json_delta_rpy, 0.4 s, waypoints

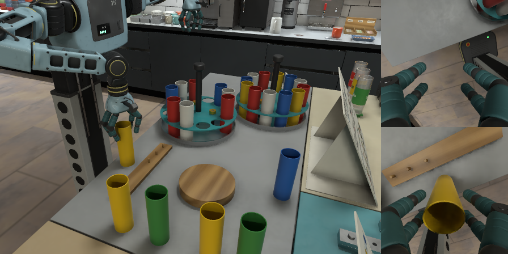R 350 -292 125, 0 0 -100, -40 -91 0, 54, tips 19 -35 130, 19 35 131, -19 35 131, -19 -35 131. L 311 368 331, 0 0 -100, -36 -93 0, 55, tips 19 36 131, 19 -35 131, -19 -35 131, -19 35 131. Base. Camera 853 -936 593, -33 80 -50, 92 39 0

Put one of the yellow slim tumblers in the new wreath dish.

{"right": {"position": {"x": 0.1, "y": 0.0, "z": 0.2}, "grip": 0.33, "thumb": {"thumb_x": 0.0, "thumb_y": 9.8, "thumb_z": -0.9}, "index": {"index_x": 0.0, "index_y": -14.2, "index_z": -1.9}, "middle": {"middle_x": 0.0, "middle_y": -14.2, "middle_z": -1.9}, "ring": {"ring_x": 0.0, "ring_y": 14.3, "ring_z": -1.9}}, "left": {"thumb": {"thumb_x": 0.0, "thumb_y": -0.1, "thumb_z": 0.0}, "index": {"index_x": 0.0, "index_y": 0.1, "index_z": 0.1}, "middle": {"middle_x": 0.0, "middle_y": 0.1, "middle_z": 0.1}, "ring": {"ring_x": 0.0, "ring_y": 0.3, "ring_z": 0.7}}, "base": {"forward": 0.0, "left": -0.1, "turn_left": 0.0}}
